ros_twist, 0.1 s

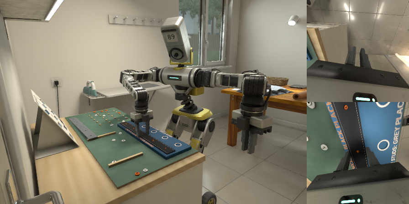R 454 69 838, 0 0 -100, -99 16 0, 47. L 434 590 931, 0 0 -100, 32 95 0, 14. Base. Camera 1042 791 1245, -66 -71 -25, -72 69 -4

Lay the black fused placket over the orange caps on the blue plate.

right_twist: {linear: {x: -0.014, y: 0.005, z: -0.001}, angular: {x: 0.03, y: 0.01, z: 0.04}}
right_gripper: {position: 0.037}
left_twist: {linear: {x: 0.000, y: 0.000, z: 0.000}, angular: {x: 0.00, y: 0.00, z: 0.00}}
left_gripper: {position: 0.014}
cmd_vel: {linear: {x: 0.000, y: 0.000}, angular: {z: 0.00}}
